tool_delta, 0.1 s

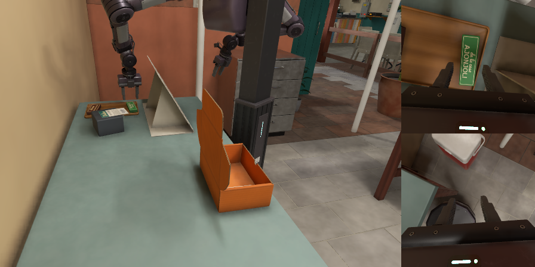R 116 400 1625, -27 93 26, 70 0 72, 48. L -349 463 1324, -8 98 19, 92 0 39, 56. Base. Camera 1314, 2 45 89, 100 -4 0

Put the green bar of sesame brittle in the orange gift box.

R500500500500500500500 L497499525500500501500 B500500500
